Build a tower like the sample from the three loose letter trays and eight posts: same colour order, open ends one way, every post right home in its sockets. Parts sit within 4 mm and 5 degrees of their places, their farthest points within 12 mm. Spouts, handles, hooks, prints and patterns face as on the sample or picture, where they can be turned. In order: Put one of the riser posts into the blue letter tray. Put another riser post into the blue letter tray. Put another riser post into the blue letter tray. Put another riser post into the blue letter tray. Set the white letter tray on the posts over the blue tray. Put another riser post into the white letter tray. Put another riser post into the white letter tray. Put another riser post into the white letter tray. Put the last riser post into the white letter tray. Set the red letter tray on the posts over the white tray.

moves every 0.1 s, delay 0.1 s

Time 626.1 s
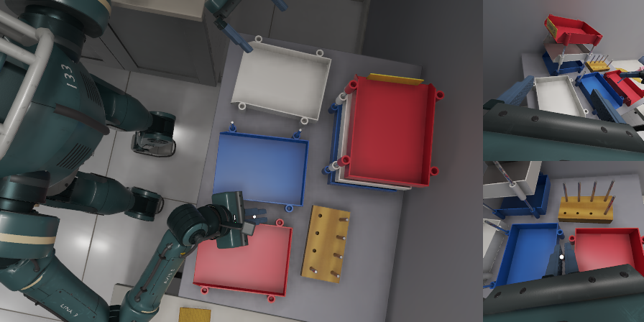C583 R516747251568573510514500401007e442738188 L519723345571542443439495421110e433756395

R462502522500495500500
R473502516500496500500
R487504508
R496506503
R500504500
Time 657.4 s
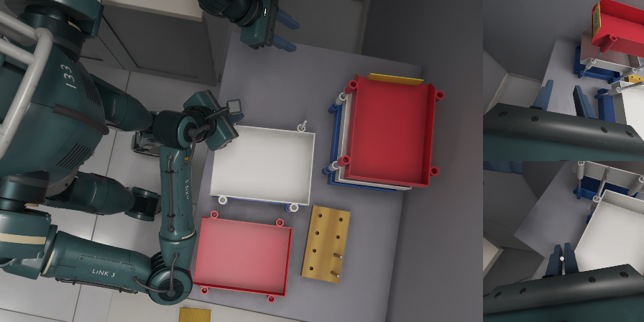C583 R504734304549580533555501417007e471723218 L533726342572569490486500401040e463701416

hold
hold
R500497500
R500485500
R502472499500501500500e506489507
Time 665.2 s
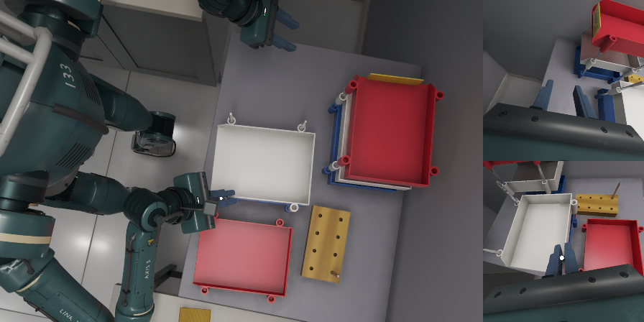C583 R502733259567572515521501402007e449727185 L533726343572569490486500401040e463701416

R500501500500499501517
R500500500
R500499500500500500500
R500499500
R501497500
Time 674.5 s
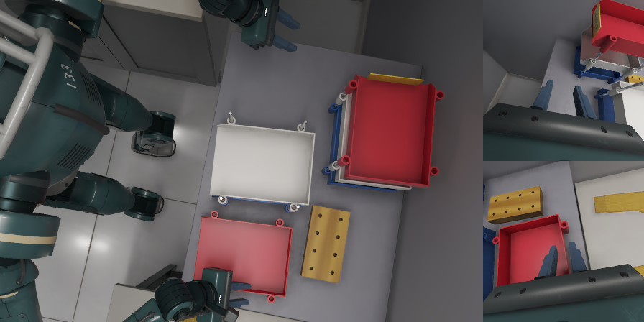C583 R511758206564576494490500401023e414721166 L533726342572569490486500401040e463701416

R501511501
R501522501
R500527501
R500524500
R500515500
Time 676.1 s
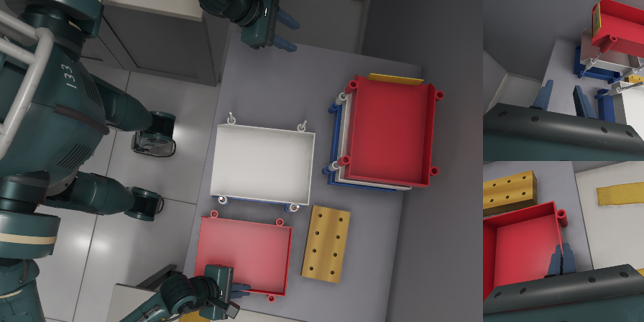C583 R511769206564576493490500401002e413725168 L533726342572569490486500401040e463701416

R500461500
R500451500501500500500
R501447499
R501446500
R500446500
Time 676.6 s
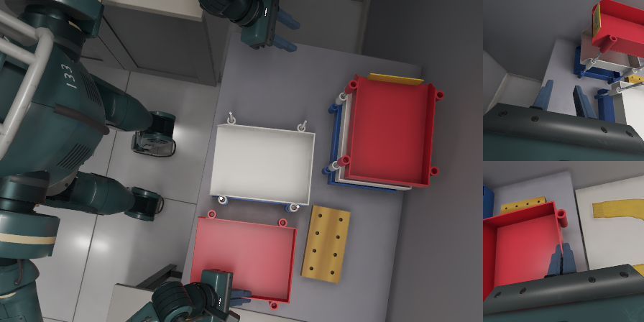C583 R511749206564576494490500401002e416718165 L533726342572569490486500401040e463701416

R501447502
R502449507
R504452515
R507461528
R509473541
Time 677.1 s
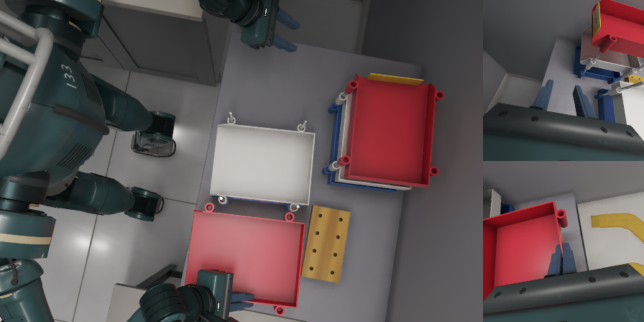C583 R512718210564576494490500401002e427712166 L533726342572569490486500401040e463701416

R510487548
R511496551
R511500551501499500500e540494528
R510501552e535485525
R510502551501499499500e532485527
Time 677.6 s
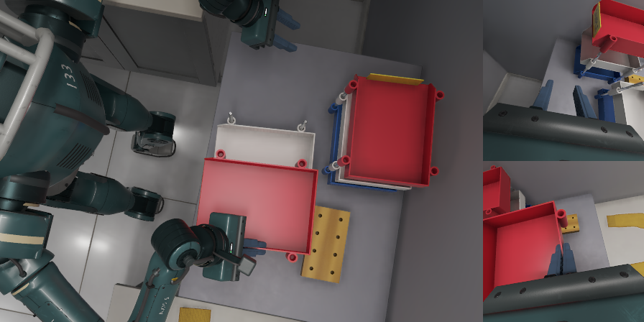C583 R517714237564577494490500401002e452711180 L533726342572569490486500401040e463701416

R510504549e529485528
R508505540e522486523
R505504528501499500500e515491518
R502504514
R501505504
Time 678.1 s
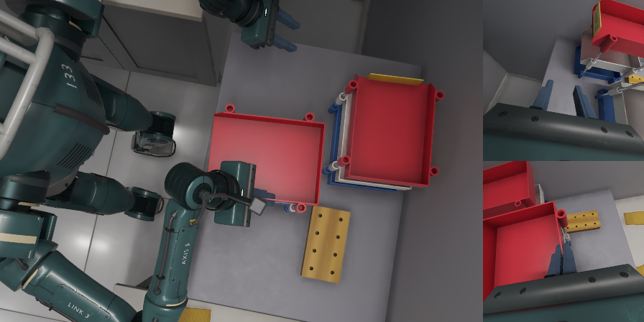C583 R521716257564576494491500400002e466703194 L533726342572569490486500401040e463701416

hold
hold
hold
R499503500
R499507499
R500509499500500499500
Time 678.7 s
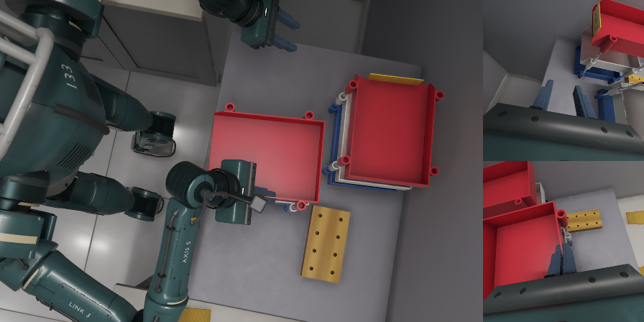C583 R521718258564576495491501400002e466704194 L533726342572569490486500401040e463701416

R500508500
R499508501
R500509500
R500510499499500500500
R500512499497500500500
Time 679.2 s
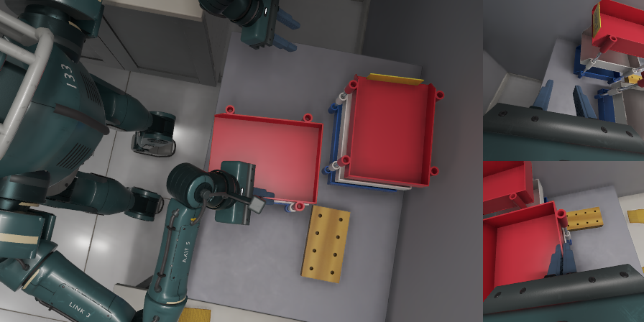C583 R521721258565576495491501400002e465706193 L533726342572569490486500401040e463701416

R499513499496500501500
R499513498495500502500
R500509498
hold
hold
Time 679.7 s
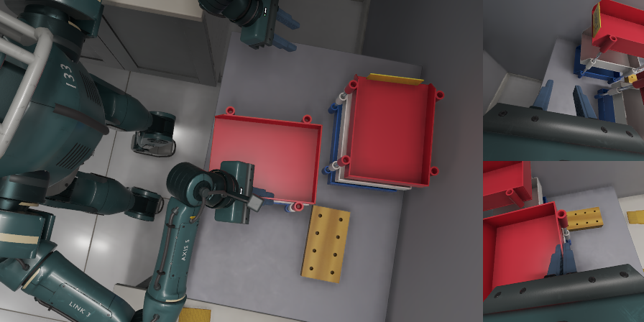C583 R521724258566575493491499400002e464707193 L533726342572569490486500401040e463701416

R500506499498500502500
R500504499499500501500
R500502500500500501500
R500500500500500501522
R500500500500500501500
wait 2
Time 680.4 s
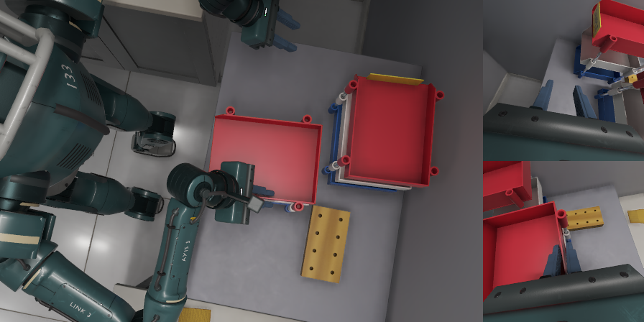C583 R521724258565575494491500400016e464707193 L533726342572569490486500401040e463701416

hold
hold
R500497500
R500483500
R499469498500500500516
R496467485500499498500
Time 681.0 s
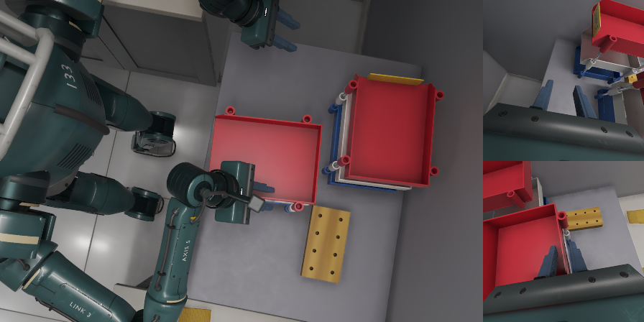C583 R521721258565576494491500400024e465706193 L533726342572569490486500401040e463701416

R493473469500499497500
R490484455501499497500
R487494449500499497500
R487498447500499496500
R488498450500499496500
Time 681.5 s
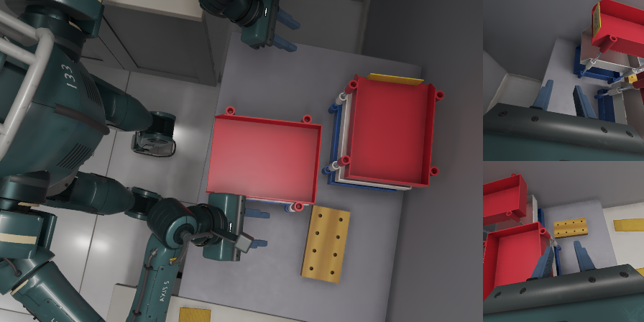C583 R517710240569572495493500400040e453702179 L533726342572569490486500401040e463701416

R490498459
R493499471500500498500
R496500485
hold
hold
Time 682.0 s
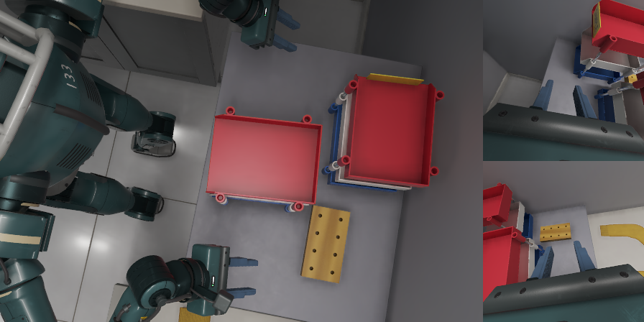C583 R512709221573569496494501400040e433702167 L533726342572569490486500401040e463701416

hold
hold
hold
hold
hold
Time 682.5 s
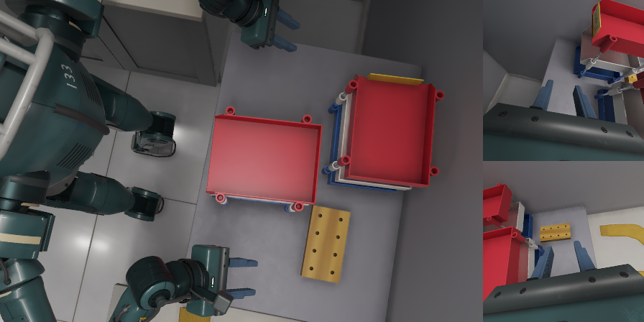C583 R512709221572569496494501400040e433702167 L533726342572569490486500401040e463701416

hold
hold
hold
hold
hold
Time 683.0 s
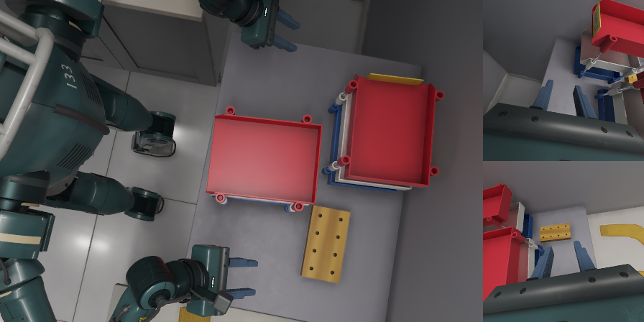C583 R512709221572569496493501400040e433702167 L533726342572569490486500401040e463701416

done
